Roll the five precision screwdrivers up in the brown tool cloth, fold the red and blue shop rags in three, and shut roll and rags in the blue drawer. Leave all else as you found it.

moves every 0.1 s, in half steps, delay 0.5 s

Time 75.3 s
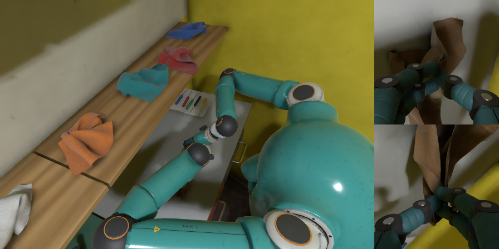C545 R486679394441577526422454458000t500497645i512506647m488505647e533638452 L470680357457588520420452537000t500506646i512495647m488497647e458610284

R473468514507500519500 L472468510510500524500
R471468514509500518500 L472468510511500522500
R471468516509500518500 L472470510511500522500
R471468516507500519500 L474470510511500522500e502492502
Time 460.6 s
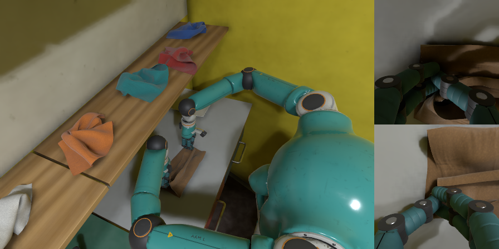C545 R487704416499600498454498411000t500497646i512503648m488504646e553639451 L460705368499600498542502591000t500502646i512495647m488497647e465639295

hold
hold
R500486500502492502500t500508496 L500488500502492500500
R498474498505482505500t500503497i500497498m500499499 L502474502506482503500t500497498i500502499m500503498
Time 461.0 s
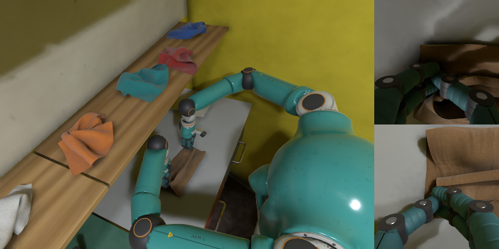C545 R486704416499600498454498411000t500497646i512503648m488504646e553640451 L461705368499600498542502591000t500502646i512495647m488497647e465639295

R496466497507472505500t500489499i500510499m500511500 L503466505507472505500t500511500i500490500m500490500
R499468496507466505500t500479500i500523499m500519500 L505468507507466505500t500522500i500480500m500477500
R499478496505462505500t500475500i500520499 L505478509506464503500t500525500i500483500m500480500
R498488498506460503500t500483500i500517500m500516500 L506488511506462503500i500485500m500483500
R499494496506460501500 L506494513504462503500m500492499
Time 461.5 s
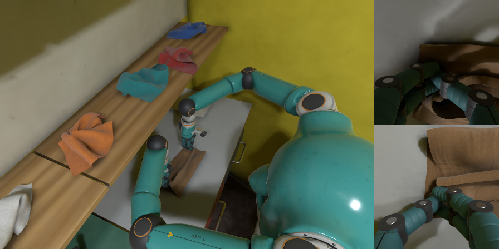C545 R486704416499600499456498410000t500497646i512503648m488504646e553639451 L461704369499600499540502592000t500502646i512495647m488497647e465638295

R501492496504460501500 L506492513504462501500
R501492496504460503500 L506492513504462501500
R499494496504460503500 L506492511506460503500m500499500
R499494496506462503500i500501500e500486502 L506492511506462503500
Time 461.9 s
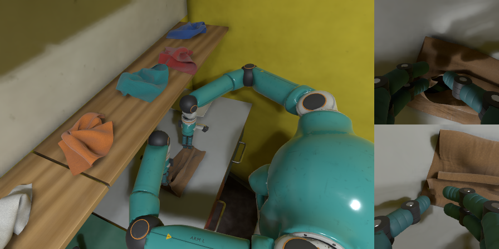C545 R486697415495600503478501402022t500479646i512519646m488519646e553635451 L461698370495600503517498598023t500521646i512480647m488480647e464636294

R499494496506462501500 L506494513504462501500
R501492496504460501500 L506494513504462501500
R501494496504460501500 L506494513504462501500
R499496496504462501500 L504496511504462499500
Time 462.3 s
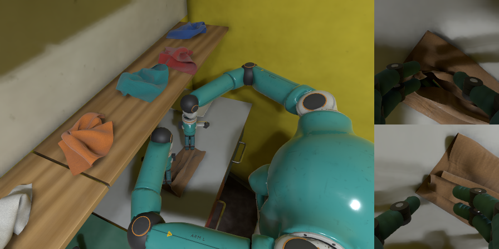C545 R486695414492600504508505400039t500471646i512527647m488528646e553634452 L463696373493600504489495599039t500529646i512472647m488473646e465636296

R499498496504460499500 L505500509505462497500
R499500494502460498500 L505502507503462496500
R499500496502462498500 L505502509503462496500
R499500496505462497500 L505502509503462496500
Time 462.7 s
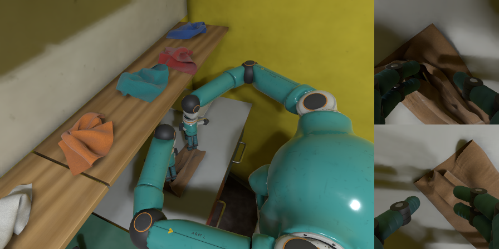C545 R485694413490599505537508407040t500471646i512528647m488528646e553632452 L464695376490599504461492592040t500529646i512472647m488472646e466636299

R499500496505460497500 L505502507503462496500
R499500494505460497500 L505502507503462496500
R499500494502462498500 L503502509503462496500
R499500496502470498500 L503500507503470496500
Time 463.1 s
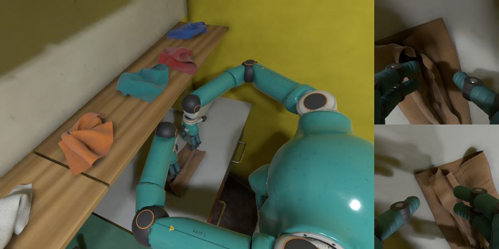C545 R485694412489599505562510422040t500471646i512528647m488528646e553631452 L465694378490599504437491577040t500529646i512472647m488472646e467637301

R500502498502480498500 L503500505502480498500
R500500498502490498500
R500500500500496500500 L500500502500496500500
hold
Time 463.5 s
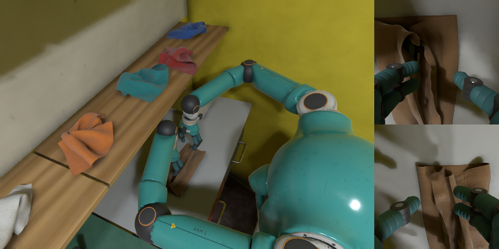C545 R485694411490599505582511444040t500471646i512528647m488528646e552631451 L466695379492600503418491556040t500529646i512472647m488472646e468638303

R500500500 L500500500
Lt500495500i500505500m500504500
L498506500498502498500m500505500
L498510502499500496500t500494500i500505500
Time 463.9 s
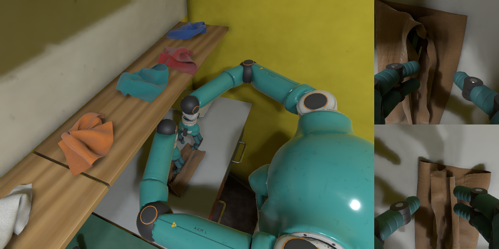C545 R485694411491600505590510458040t500471646i512528647m488528646e551631451 L466695380493600503409492542040t500529646i512472647m488472646e468639304

L498516502497500493500t500499500i500501500m500501500
L498520502497500491500t500496499i500503499m500502500
L498522502495500491500t500498500i500502500m500503500
L498522502495500491500t500497499m500502499
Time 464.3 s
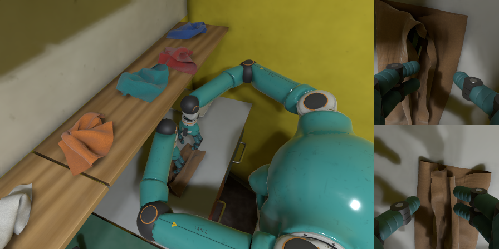C545 R485694411491599504590510459040t500471646i512528647m488528646e551631451 L466695381493600503409492541038t500528646i512473647m488473646e468639304

L498522502497500491500t500494498i500504499m500504499
L498522502497500493500t500501500i500501500m500501500
L500518502497500493500t500502501m500500501
L500512500
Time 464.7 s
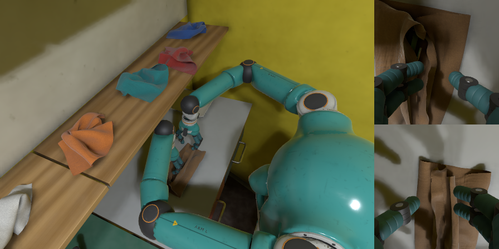C545 R485694411491599504590510459040t500471646i512528647m488528646e551631451 L466698381497600501409497541029t500523646i512477647m488477646e469641305

L500506500498500498500
hold
L500500500
hold
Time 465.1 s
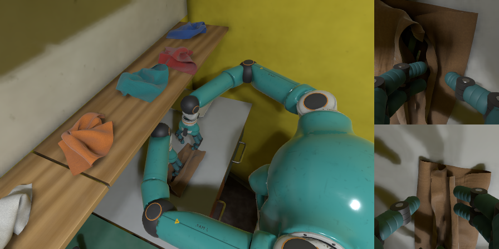C545 R485694411491599504590510459040t500471646i512528647m488528646e551631451 L466703381504600499409504541021t500519644i512480646m488480646e471643308

Lt500496500i500504500m500504500
Lt500495500i500505500m500505500
Lt500495500i500505500m500505500
Lt500495500i500505500m500505500
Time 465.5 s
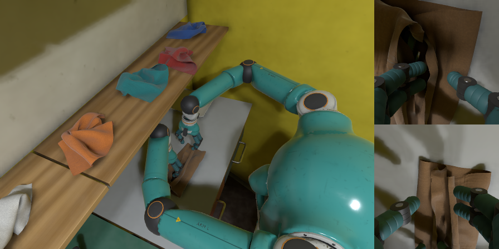C545 R485694411491599504590510459040t500471646i512528647m488528646e551631451 L466704381506600497409507541025t500521645i512480646m488479647e471643309

Lt500495500i500505500m500505500
Lt500495500i500505500m500505500
Lt500495500i500505500m500505500
Lt500495500i500505500m500505500
Lt500495500i500505500m500506500
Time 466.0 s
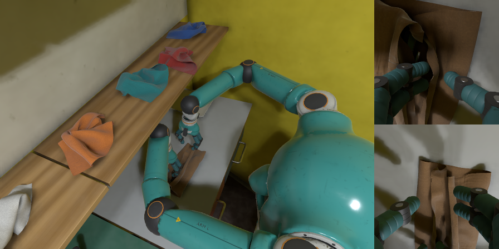C545 R485694411491599504590510459040t500471646i512528647m488528646e551631451 L466704381506600497409506541016t500517645i512484647m488484647e471643309

Lt500495500i500505500m500506500
Lt500495500i500505500m500506500
Lt500495500i500506500m500506500
Lt500497499i500503499m500503499
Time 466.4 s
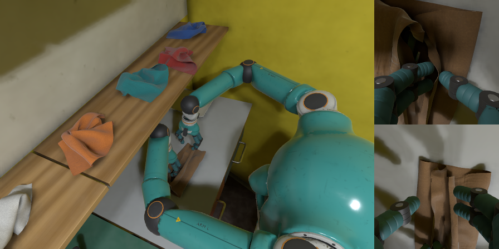C545 R485694411491599504590510459040t500471646i512528647m488528646e551631451 L466704381506600497409506541005t500511646i512490647m488489647e471643309

Lt500492497i500506498m500507497
Lt500489495i500508496m500509496
hold
L498502500
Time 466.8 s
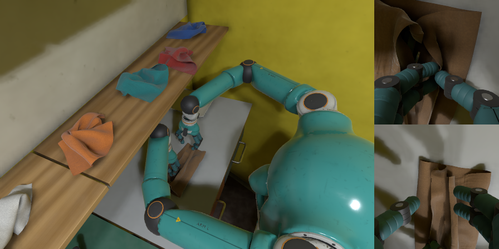C545 R485694411491599504590510459040t500471646i512528647m488528646e551631451 L466704381506600497409506541000t500507646i512494647m488494648e471643309

Lt500491496
hold
L500500502
hold
hold
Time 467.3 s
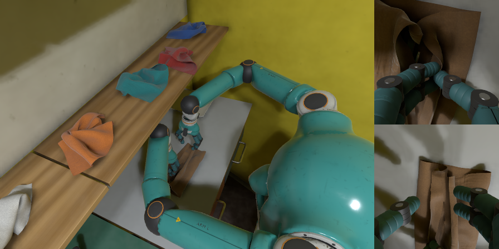C545 R485694411491599504590510459040t500471646i512528647m488528646e551631451 L466704381506600497409506541000t500505646i512496647m488496648e471643309

hold
hold
L498496500502500502500
L498490500501500504500
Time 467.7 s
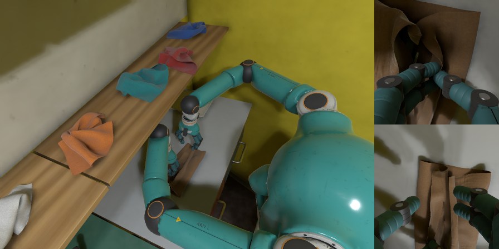C545 R485694411491599504590510459040t500471646i512528647m488528646e551631451 L465704381506600497409507541000t500505646i512496647m488496648e471643309

L496486501503500507500
L496484501503500507500
L496482499503500507500
L496482499505500509500
L498484500505500509500
L498486500503500507500
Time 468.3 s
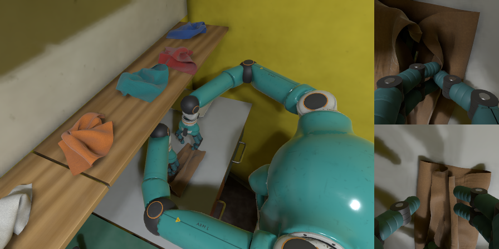C545 R485694411491599504590510459040t500471646i512528647m488528646e551631451 L465703381504600498409504541000t500505646i512496647m488496648e471643308

L496484499503500507500
L496484499503500507500
L498488500503500507500
L498494500
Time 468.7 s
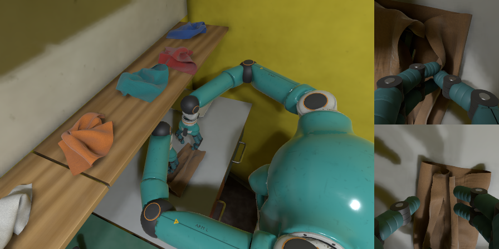C545 R485694411491599504590510459040t500471646i512528647m488528646e551631451 L464699381498600501409498542000t500505646i512496647m488496648e470641307

L500498500502500502500
L500498500
hold
L500500500
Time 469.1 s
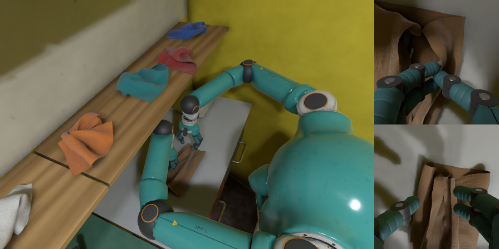C545 R485694411491599504590510459040t500471646i512528647m488528646e551631451 L463696381493600503409492541000t500505646i512496647m488496648e469639305

hold
Rt500502500i500498500m500499500
R496500497500502500500t500505500i500495500m500491500
R493502495498504502500t500505500m500490500 L500500500502500498500
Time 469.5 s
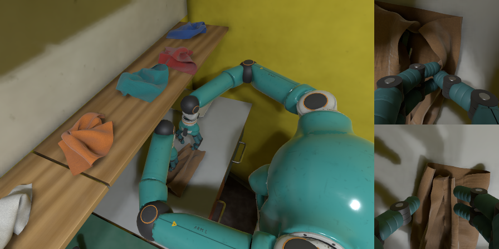C545 R485694411491599504590510459040t500471646i512528647m488528646e551631451 L463696381491600504409490541000t500505646i512496647m488496648e468639304

R489502490496506501500t500505500i500495500m500496500 L500500500504500499500
R488504488494508501500t500505500i500495500m500496500 L498500498504502499500
R486504486494510501500t500505500i500495500 L498500498507502497500
R486504486493512503500t500503499i500498499 L498500500507500497500
R484502485493512503500t500501500i500499500m500499500 L498500500507500497500
R484504485493510503500t500502500i500499500m500499500 L500500500507502497500
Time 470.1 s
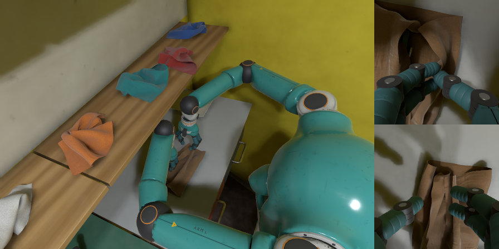C545 R484694410490599503590510457029t500476645i512524647m488521646e551631451 L463696381492600505409490541000t500505646i512496647m488496648e468639304

R488508488494508501500t500505499i500496499m500497499 L500500498505502497500
R489514490494506499500t500500501i500499500m500500501 L500500498505500497500
R491520493494504497500t500498500m500501500 L498500500507500497500
R495526495495502495500 L498500500507500497500
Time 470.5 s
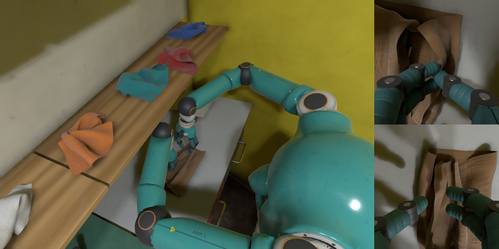C545 R481695407489599499586509449021t500481645i512519646m488518646e549633449 L463696381493599510409490541000t500505646i512496647m488496648e467640301

R496526497497500493500t500499500 L498500500504500499500
R498520500497500495500e493504495 L500500500504500499500
R500512500
hold
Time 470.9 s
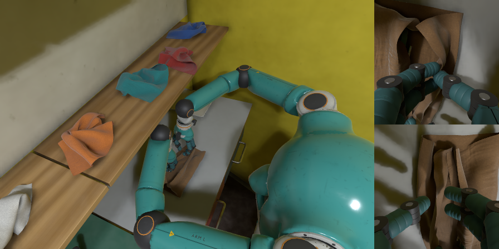C545 R478697404489599496583507444018t500483645i512517646m488517647e547635448 L463696381496599514409491541000t500505646i512496647m488496648e467641299

L500500500
hold
Rt500501500i500499500m500499500
Rt500505500i500496500m500496500
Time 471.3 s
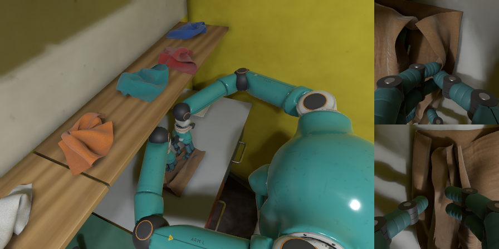C545 R478702404493599493583502444020t500481645i512518646m488518646e546637447 L463696381497598518409490541000t500505646i512496647m488496648e466642297

hold
R498500502t500505500i500496500m500496500
Rt500505500i500496500m500496500
Rt500505500i500496500m500496500
Rt500505500i500496500m500496500
Rt500505500i500496500m500496500
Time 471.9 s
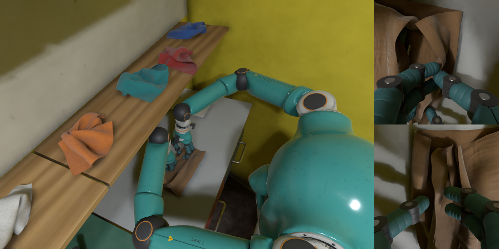C545 R478702404492599493583502444015t500484645i512516646m488516646e546637447 L463696381497598518409490541000t500505646i512496647m488496648e466642297

Rt500505500i500496500m500496500
Rt500505500i500496500m500496500
Rt500505500i500495500m500496500
Ri500495500m500495500
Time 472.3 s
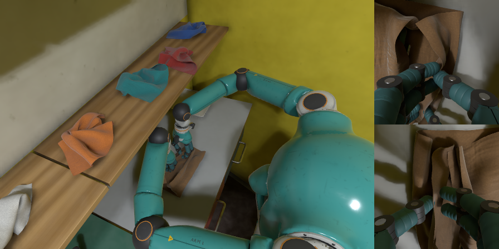C545 R477702404492599493583502444005t500490645i512511646m488512646e546637447 L463696381497598518409490541000t500505646i512496647m488496648e466642297

Ri500494500m500494500
Rt500502499i500493499m500493499
Rt500505498i500496498m500497498
Rt500509496i500494497m500494497
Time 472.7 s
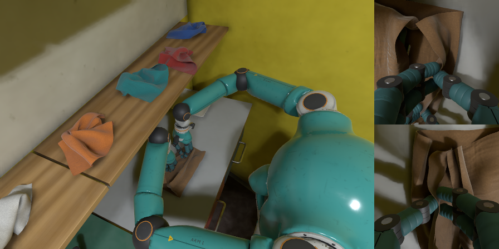C545 R477702404492599493583502444000t500495646i512508647m488508647e546637447 L463696381497598518409490541000t500505646i512496647m488496648e466642297

Rt500512495i500492496m500493496
hold
hold
hold
R498500500
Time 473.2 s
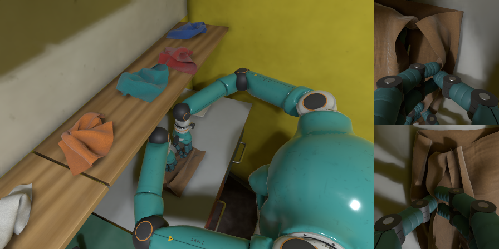C545 R477702404492599493583502444000t500494647i512506648m488506648e546637447 L463696381497598518409490541000t500505646i512496647m488496648e466642297

R498500502
hold
hold
R498496502502498502500 L500500500502502502500
R496490501503496507500 L498498500503502505500
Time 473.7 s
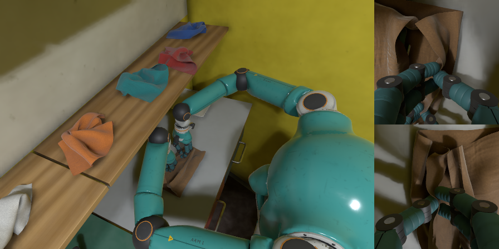C545 R477702404492599493583502444000t500495647i512506648m488506647e546637447 L463696381497598518409490541000t500505646i512496647m488496648e466642297

R496486501505494509500 L498496500505504509500
R496484501506494511500 L498494500504504511500
R495482503506494513500 L498494500504504511500
R495482503506492513500 L498494502506504511500
R495482503506492513500 L500492500506504511500
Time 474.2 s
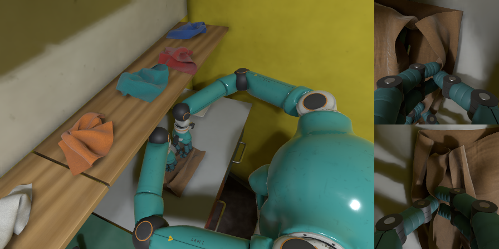C545 R477702404492599493583503444000t500495647i512506648m488506647e546637447 L463696381497598518410489542000t500505646i512496647m488496648e466642296

R495482503506492513500 L502488498506502511500
R496480501508494513500 L507484497506502513500
R500480500508494513500 L511480496506502513500
R507478497508496513500 L513478494506500511500
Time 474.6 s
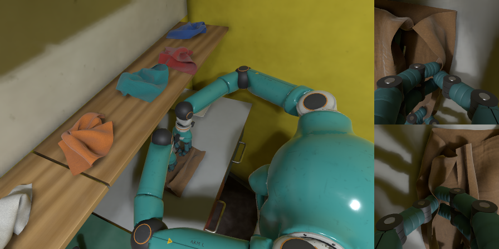C545 R476698405484599497585512448000t500496647i512506648m488506647e547635448 L462694381491597521412482543000t500505646i512496647m488496648e465642294

R513476494506498515500 L511478494506500511500
R515476494508500515500 L511478494506500511500
R517476495508500513500 L513480494504500511500
R520478491505500509500 L520484491501500504500
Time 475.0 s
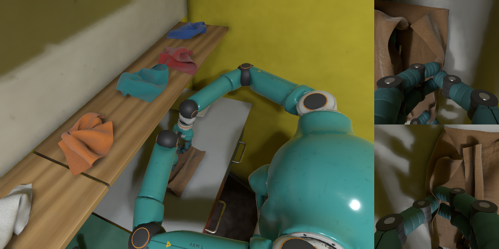C545 R474694405475597500586523454000t500496647i512506648m488506647e549633450 L462692381482595526415472544000t500505646i512496647m488496648e465641292

R524480490m500492497 L524488488498500498500
R530484487498500498500 L529490486497500493500
R533486485497500493500 L528492488497500493500
R526492488497500493500 L522494489497500493500
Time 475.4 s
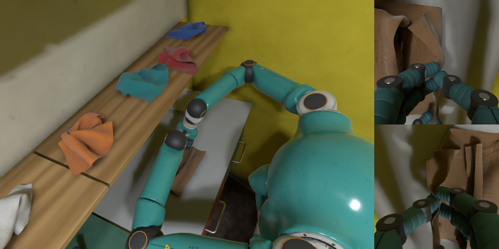C545 R476689404464593505583535457000t500496647i512506648m488506647e553631452 L465687380474592531418463543000t500505646i512496647m488496648e464640290

R520494491497500493500 L515494492497500495500
hold
hold
R500500500
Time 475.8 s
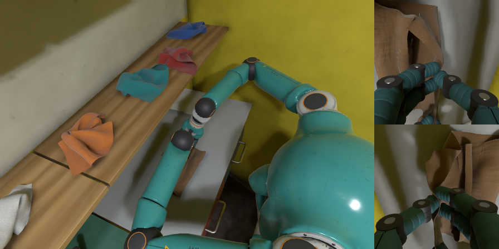C545 R481685402461592507582538458000t500496647i512506648m488506647e555629453 L470684378474592531418462543000t500505646i512496647m488496648e463639289

hold
hold
L502500500
hold
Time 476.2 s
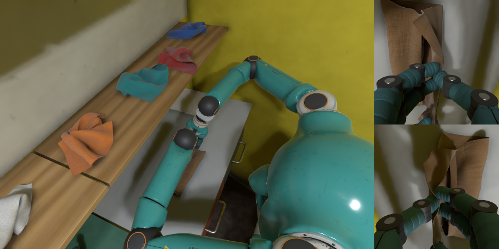C545 R486683400464593505584534457000t500496647i512506648m488506647e556628454 L473683376477593529417466544000t500505646i512496647m488496648e463638289

L500500500
hold
hold
hold
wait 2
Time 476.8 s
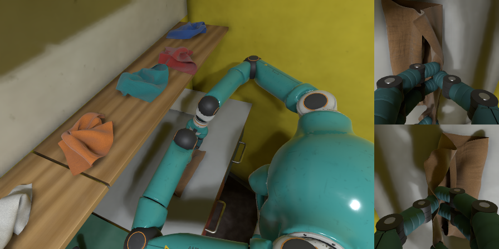C545 R486683400464593505584534457000t500496647i512506648m488506647e556628454 L473683376477593529417466544000t500505646i512496647m488496648e463638289

R507504497498500498500 L505502497498500498500
R511506494497500495500 L511506496497500493500
R517508493495500491500 L517510493496500489500
R522510491494500489500 L522510491494500489500
R522510491494500487500 L522510489494500489500
R522512489494500487500 L522512489494500487500
R522512489494500487500 L522514489494500487500
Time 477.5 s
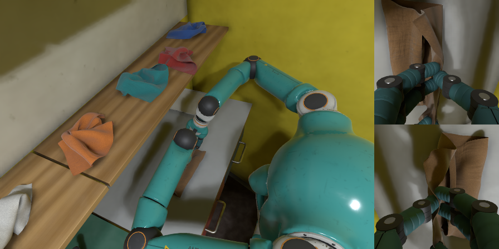C545 R486683400465594504584533457000t500496647i512506648m488506647e556628454 L474683376477593528416467544000t500505646i512496647m488496648e463638289

R524514490494500487500 L522514489492500487500
R524516490494500487500 L524516490492500487500
R524520490492500487500 L524520490494500487500
R522522489492500487500 L524522490494500487500
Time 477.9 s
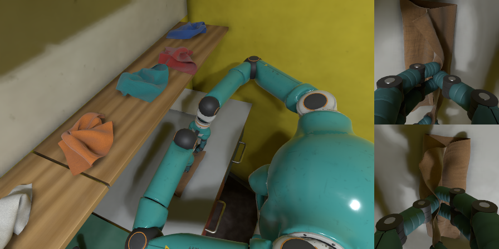C545 R490685398472596501586525456000t500496647i512506648m488506647e556628454 L478685374485596525414475545000t500505646i512496647m488496648e464640290

R522522489494500487500 L524522490494500487500
R524522490494500489500 L522524489494500489500
R524524490494500489500 L522524489494500489500
R522526489496500489500 L522526489493500491500
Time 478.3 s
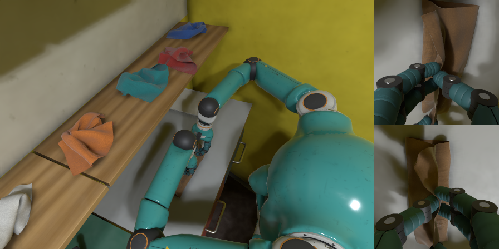C545 R496688396481598496588515455000t500496647i512506648m488506647e556630454 L483688372494598520412486546000t500505646i512496647m488496648e464642290

R520524491495500491500 L520524491495500491500
R515518492497500493500 L515520492497500493500
R511514496499500496500 L513514496497500495500
R507508497498500498500 L507508497
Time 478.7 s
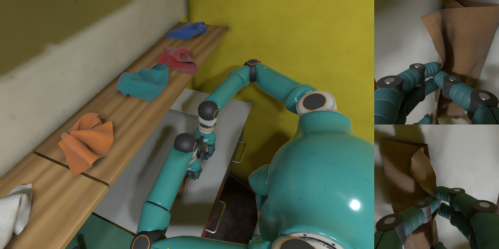C545 R501693393491599491589504454000t500496647i512506648m488506647e557632454 L488693369503599515411496546000t500505646i512496647m488496648e465645290

hold
hold
hold
hold
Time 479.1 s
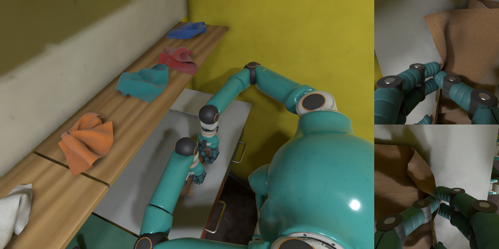C545 R505698391497599488589497454000t500496647i512506648m488506647e557635453 L493698367510599512411503546000t500505646i512496647m488496648e466649289

hold
R502504500 L502502500
R504508499502500500500 L504506499
R507512497e494498497 L507512497498500502500
R507514495504500499500 L507516497495500503500
R507514497504500499500 L509516497495500503500
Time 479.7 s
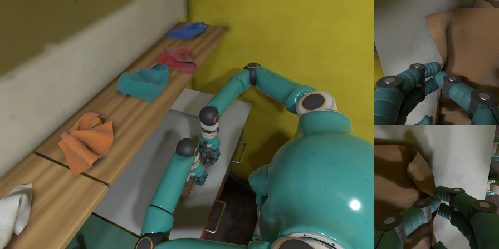C545 R506699391498599487589496454000t500496647i512506648m488506647e557636453 L494699367511599511411504546000t500505646i512496647m488496648e466650289

R507514497 L507514497497500504500
R507512497502500500500 L507512497
R505508497 L504508499498500502500
R502504498502500498500 L502504500
